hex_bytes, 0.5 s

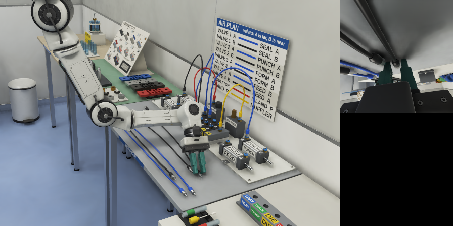R 148 745 1125, 18 74 -64, 96 0 27, 20. Base. Camera 1615, 2 42 91, 100 -5 0

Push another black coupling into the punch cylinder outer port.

8058037FD800800800FF4800800800
